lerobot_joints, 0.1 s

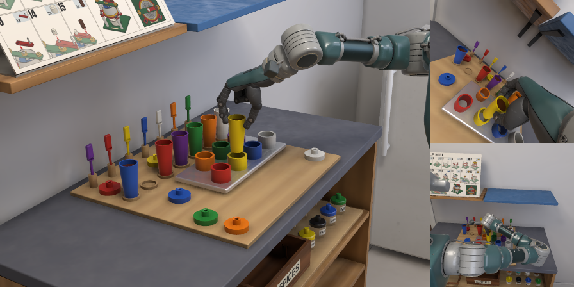R joints 53 56 -57 120 34 -73 56, 559 -164 138, 18 0 -98, 98 5 18, 32, tips 15 24 124, 24 70 125, 6 71 125, -10 43 56, -22 42 51. Torso joints 691. Base. Camera -54 961 613, 47 -79 -38, -86 -50 -2
{"j1.pos": 53.5, "j2.pos": 55.7, "j3.pos": -57.2, "j4.pos": 120.2, "j5.pos": 34.4, "j6.pos": -72.9, "j7.pos": 56.2, "grip.pos": 33, "thumb_x.pos": 15.2, "thumb_y.pos": 23.5, "thumb_z.pos": 124.0, "index_x.pos": 24.3, "index_y.pos": 69.8, "index_z.pos": 125.3, "middle_x.pos": 6.0, "middle_y.pos": 71.5, "middle_z.pos": 124.6, "ring_x.pos": -10.3, "ring_y.pos": 42.9, "ring_z.pos": 55.8, "little_x.pos": -21.9, "little_y.pos": 41.7, "little_z.pos": 50.7, "t1.pos": 690.7, "forward.pos": 0.0, "left.pos": 0.0, "turn_left.pos": 0.0}

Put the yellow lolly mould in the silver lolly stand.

{"j1.pos": 53.3, "j2.pos": 55.5, "j3.pos": -57.2, "j4.pos": 119.5, "j5.pos": 35.4, "j6.pos": -72.7, "j7.pos": 55.9, "grip.pos": 18, "thumb_x.pos": 16.0, "thumb_y.pos": 36.2, "thumb_z.pos": 121.1, "index_x.pos": 23.4, "index_y.pos": 63.3, "index_z.pos": 124.1, "middle_x.pos": 5.9, "middle_y.pos": 64.7, "middle_z.pos": 122.8, "ring_x.pos": -10.6, "ring_y.pos": 43.2, "ring_z.pos": 55.6, "little_x.pos": -21.2, "little_y.pos": 40.8, "little_z.pos": 51.2, "t1.pos": 690.6, "forward.pos": 0.1, "left.pos": 0.0, "turn_left.pos": 0.0}
